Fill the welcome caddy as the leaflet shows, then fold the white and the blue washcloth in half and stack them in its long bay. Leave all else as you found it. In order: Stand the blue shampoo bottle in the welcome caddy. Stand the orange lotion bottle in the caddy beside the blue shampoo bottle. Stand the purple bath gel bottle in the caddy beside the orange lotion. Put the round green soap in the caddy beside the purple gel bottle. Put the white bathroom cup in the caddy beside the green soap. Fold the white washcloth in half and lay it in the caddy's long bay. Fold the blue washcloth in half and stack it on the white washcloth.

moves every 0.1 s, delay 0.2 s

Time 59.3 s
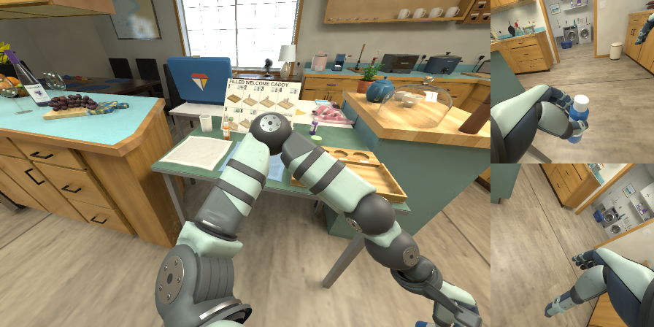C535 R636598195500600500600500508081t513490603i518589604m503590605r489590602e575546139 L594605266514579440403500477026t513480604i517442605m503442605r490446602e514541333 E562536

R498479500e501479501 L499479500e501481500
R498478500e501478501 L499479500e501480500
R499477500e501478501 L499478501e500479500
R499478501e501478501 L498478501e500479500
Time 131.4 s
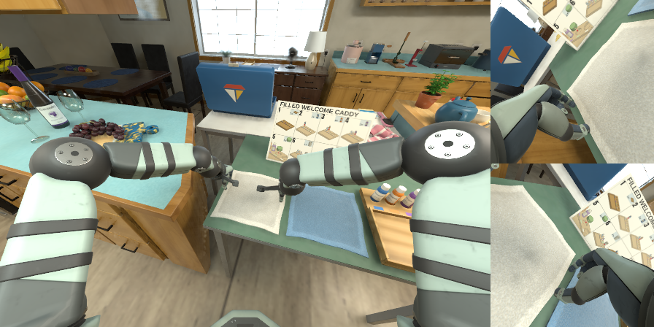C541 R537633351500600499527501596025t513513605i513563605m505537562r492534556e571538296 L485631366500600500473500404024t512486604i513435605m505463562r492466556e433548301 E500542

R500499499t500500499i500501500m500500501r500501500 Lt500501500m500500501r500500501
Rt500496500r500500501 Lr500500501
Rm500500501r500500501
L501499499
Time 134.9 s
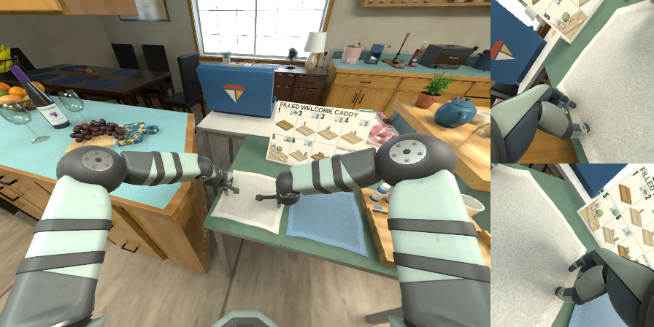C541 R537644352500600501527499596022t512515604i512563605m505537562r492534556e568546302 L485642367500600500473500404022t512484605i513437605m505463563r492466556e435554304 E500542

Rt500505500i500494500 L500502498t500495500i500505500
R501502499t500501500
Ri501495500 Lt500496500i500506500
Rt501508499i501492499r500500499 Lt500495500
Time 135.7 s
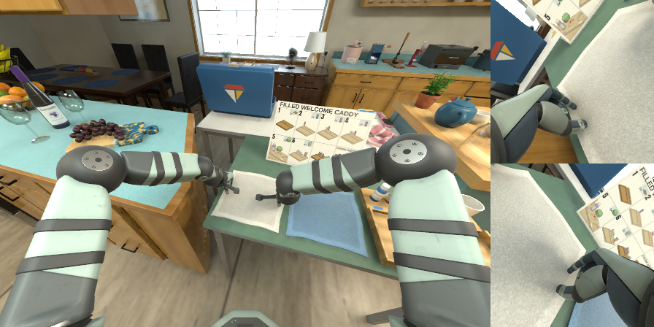C541 R537644352500600501527499596012t513522604i513556605m505537561r492534554e568546301 L485641367500600500473500404013t512477605i512440606m505463562r492466556e435554304 E500542

R500501499i501494499r500500498 L499502499t501492498i501509499m500500499
R500502499t501508498i501493498m500500497r500500498 Lt501487496i502515497m500500497r500500498
Rr500500498 Lt502483494i503518496
R500502499t501509497i501492497m500500497r500500498 Lt501487495m500500497r500500497
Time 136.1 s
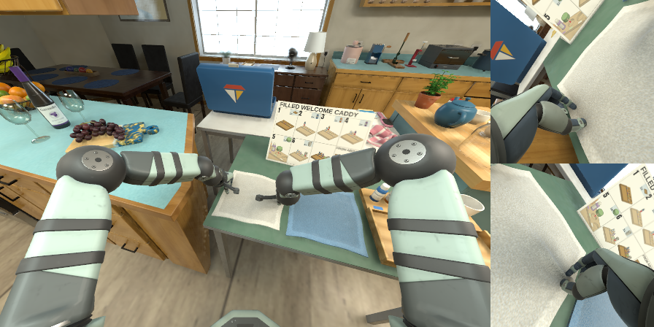C541 R537645352500600500527499596001t513529603i514548603m505537557r492534551e568546302 L485641367500600500473500404009t513474605i512442605m505463562r492466555e435554304 E500542

Rr500500498 Lt501492497m500500497
Rt501509497i501494498m500500498r500501498 Lr500500498
Rm500501498 Lm500500497r500500498
Ri501494498r500501499 Lt501493498i501508498r500500498
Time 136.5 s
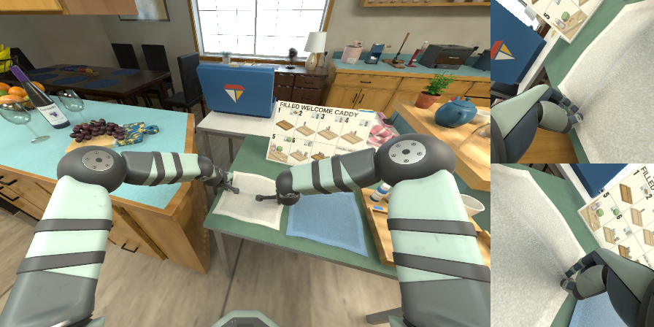C541 R537645352500600500527500596000t513530603i514546603m506537554r492534549e568546302 L485642367500600500473500404000t514466602i514451604m505463558r492466552e435554304 E500542

Ri501493498r500501499 Lm500500498r500500498
Rt502516494i502488495 Lt501486494i502514494m500500498r500500498
Rt502517493i502486494r500501499 L500501498t501484493i502516493m500500498r500500498
Rt502518493i502486494 L500502498t501483493i502517493r500499498
Rt502518493 Li503516493m500499498
Rt502519493i502485493
L500502499t502483492i503517492r500499499
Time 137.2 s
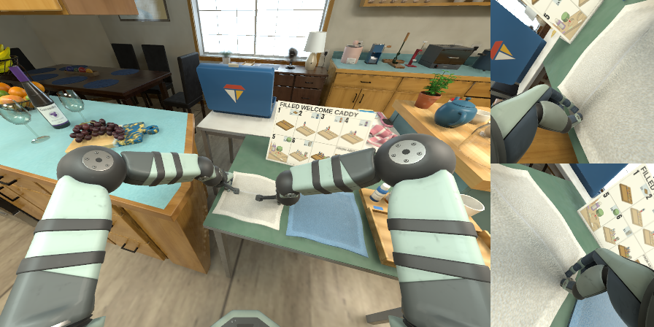C541 R537645352500600500527500596000t513530603i515545603m506538553r492536547e568546302 L485642367500600500473500404000t513465603i514452604m505463554r492466549e435554304 E500542

hold
Rt502519492
Ri502484493 Li503517493r499499499
R501495500 L499494500
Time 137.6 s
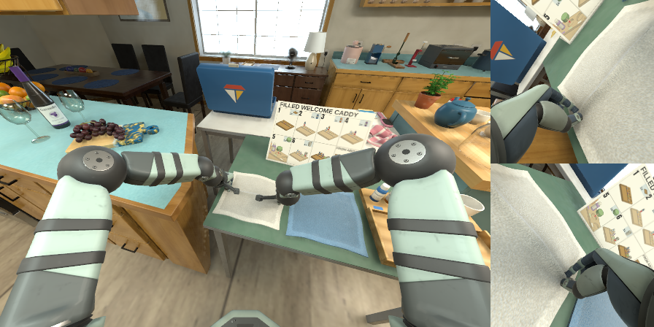C541 R537645352500600500527500596000t513531603i515545603m506538553r492536547e568546302 L485642367500600500473500404000t513465603i513452604m505462552r492465547e435554305 E500542

R501480500 L499481499
R500463499500501501500t502520492i502484492 L501464499
R500449497t502521492i502483492 L501451498t499482492
R500443497500500500500 L500445498
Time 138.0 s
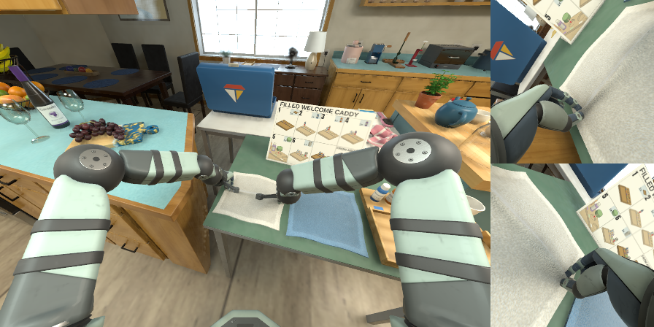C542 R537642352500600500527500596000t513530603i516544604m506538553r492536547e569544300 L485639366500600499473499404000t516465603i521453604m505462552r491464546e435552303 E500542

R500442498 L500445499
R500445499t503522491e505478479 L500447500
R500447499i504482491e504481480 L500450500
R500455499 L501457500500501500500
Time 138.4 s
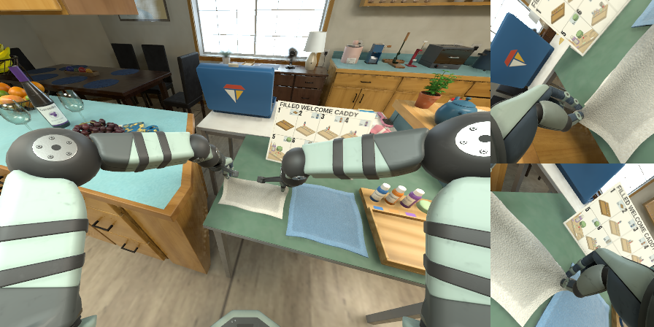C541 R537620352500600500528500596000t512531604i514544604m506538553r492536547e571532291 L485618367500600500473500404000t516464603i521453604m505462552r491464546e434541297 E500542

R500467499500501500500 L501469499
R499480499 L500482499
R499491499 L499493499
L500498500
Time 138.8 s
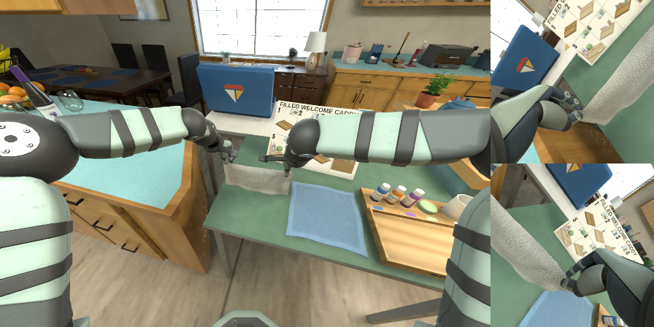C541 R537601352500600500528500596000t512531604i514545604m506538553r492536547e573525283 L485600367500600500472500404000t513463603i521454604m505462552r491464546e434533292 E500542

Lt504485493
hold
Li496515493
hold
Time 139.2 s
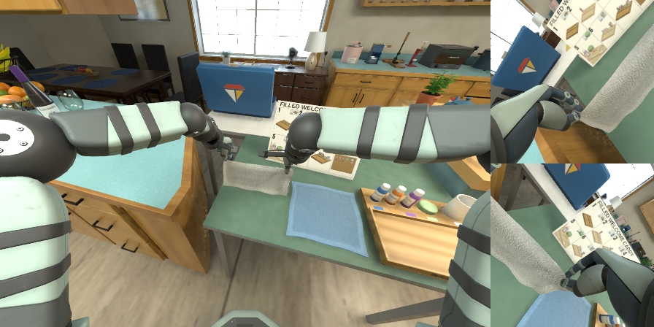C541 R537599352500600500528500596000t512531604i514545604m506538553r492536547e572524282 L485599367500600499472499404000t510460602i521455604m505462552r491464546e435532291 E500542

Lt506486494i498516492
L499500499i503518491
Lt510485494
hold
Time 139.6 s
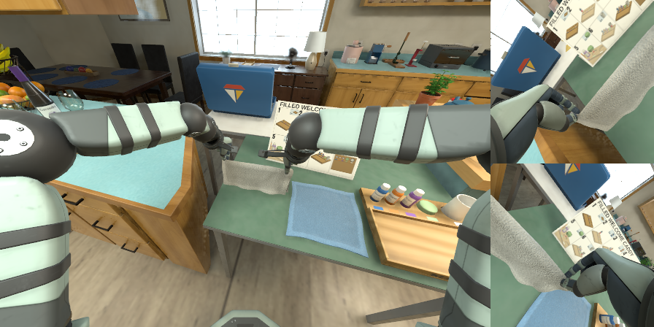C541 R537599352500600500528500596000t512531604i514545604m506538553r492536547e572524282 L485599367500600500472499404000t505460601i514454604m505462552r491464546e435532291 E500542

hold
hold
hold
hold
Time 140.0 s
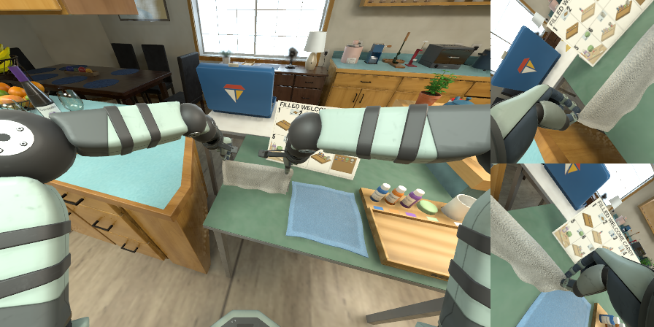C541 R537599352500600500528500596000t512531604i514545604m506538553r492536547e572524282 L485599367500600500472499404000t506459601i516454605m505462552r491464546e435532291 E500542

hold
B499494498
B498485493
B496473488
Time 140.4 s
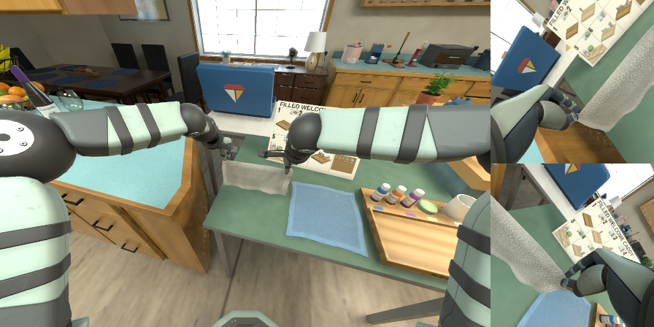C541 R537599352500600500528500596000t512531604i514545604m506538553r492536547e572524282 L485599367500600500472499404000t506459601i516454605m505462552r491464546e435532291 E500542

B495462483
B493452479
B492445475
B491439473
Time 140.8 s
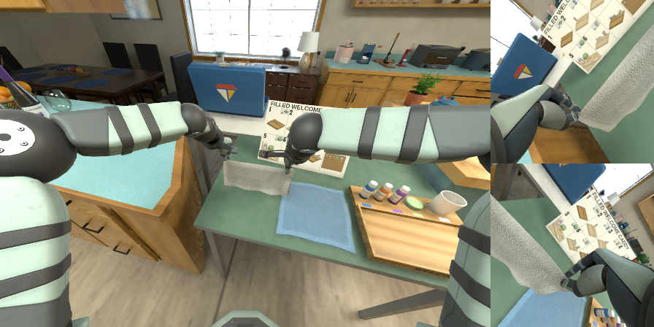C541 R538599352500600500528500596000t512531604i514545604m506538553r492536547e575524282 L486599366500600499472500404000t506459601i516454605m505462552r491464546e437532291 E500542

B491435471
B490432470
B489431469
B489433470
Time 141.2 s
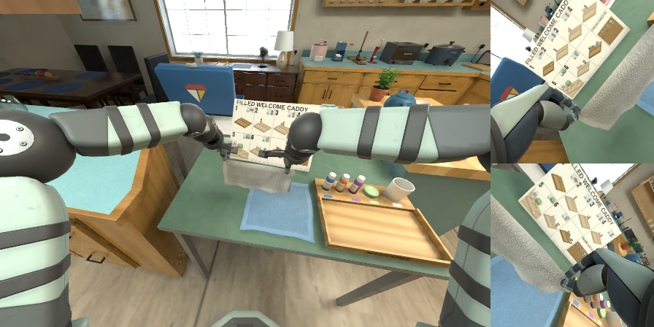C541 R537599352500600500528500596000t512531604i514545604m506538553r492536547e573524282 L485599366500600500472499404000t506459601i516454605m505462552r491464546e435532291 E500542

B490438472
B492443474
B493449477
B494458481
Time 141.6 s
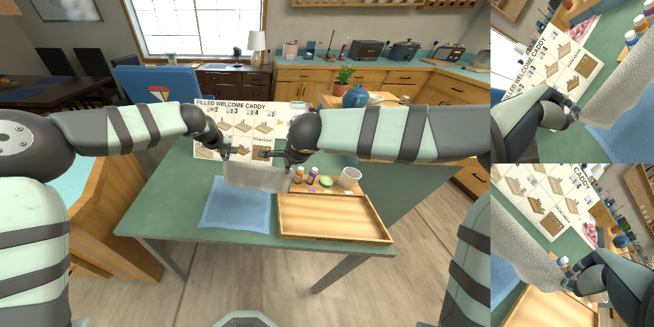C541 R536599352499600500528500596000t512531604i514545604m506538553r492536547e571524282 L485599366499600500472499404000t506459601i516454605m505462552r491464546e434532291 E500542

B495467486
B497479491
B499490496
hold
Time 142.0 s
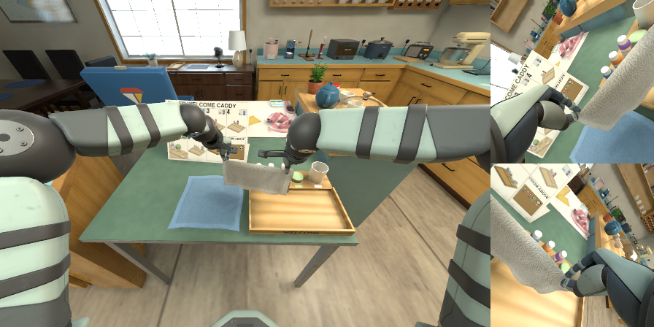C541 R536599352499600500528500596000t512531604i514545604m506538553r492536547e571524282 L484599367499600499472499404000t506459601i516454604m505462552r491464546e433532291 E500542

hold
hold
hold
hold
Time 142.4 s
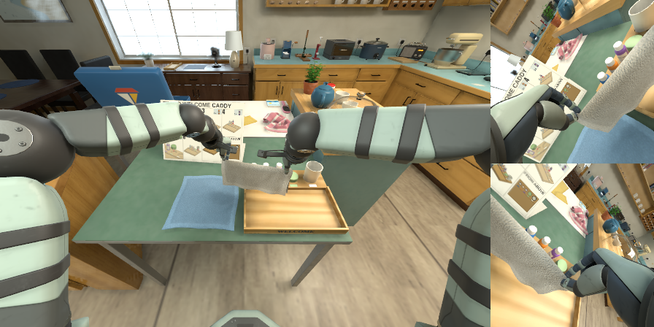C541 R536599352500600500528500596000t512531604i514545604m506538553r492536547e572524282 L485599367500600500472500404000t506459601i516454604m505462552r491464546e435532291 E500542

hold
hold
hold
hold
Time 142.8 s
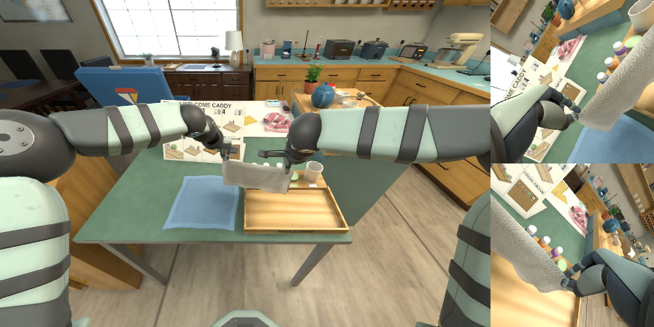C541 R537599352500600500528500596000t512531604i514545604m506538553r492536547e572524282 L485599367500600500472499404000t506459601i516454604m505462552r491464546e435532291 E500542

hold
hold
hold
hold
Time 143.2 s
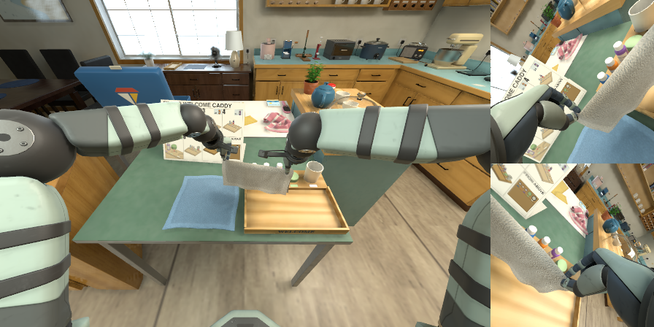C541 R537599352500600500528500596000t512531604i514545604m506538553r492536547e572524282 L485599367500600500472499404000t506459601i516454604m505462552r491464546e435532291 E500542

hold
hold
hold
hold
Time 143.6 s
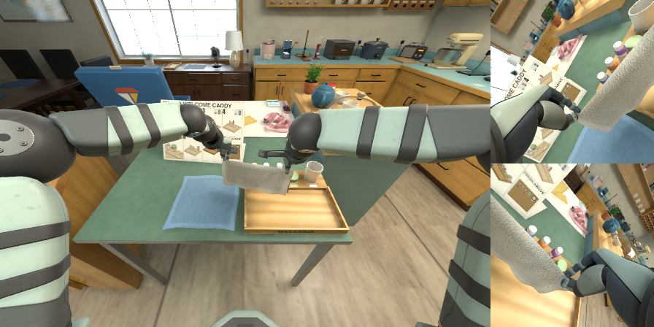C541 R537599352500600500528500596000t512531604i514545604m506538553r492536547e572524282 L485599367500600500472499404000t506459601i516454604m505462552r491464546e435532291 E500542

hold
hold
R516499503500497500500 L514499497500497500500
R530499508500493500500 L528499496500493500500
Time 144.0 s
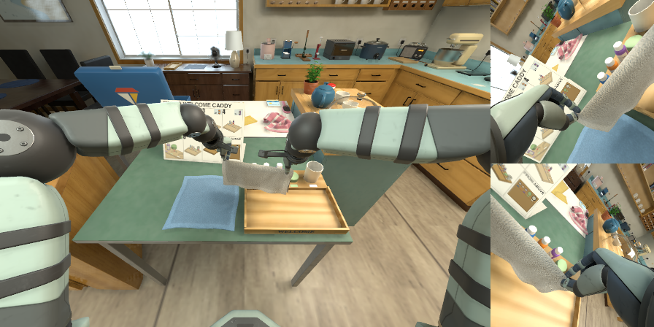C541 R537599352500600500528500596000t512531604i514545604m506538553r492536547e572524282 L485599367500600500472499404000t506459601i516454604m505462552r491464546e435532291 E500542

R536500509500492501500 L535500495500493501500
R534501508500493501500 L532500496500493501500
R529500508500493500500 L527501496501494500500
R528499509501493500500 L526501496501493499500
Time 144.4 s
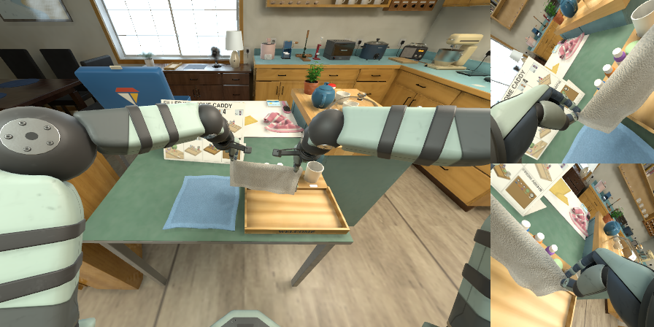C541 R546599355500600500521501598000t512531604i514545604m506538553r492536547e581525280 L494599366500600499479499402000t506459601i516454605m505462552r491464546e443532292 E500542

R536501511501491500500 L535502496500491500500
R545505514500490500500 L545505495500490500500
R543510514500491501500 L543509496500491500500
R531514511500493501500 L531514497501493500500
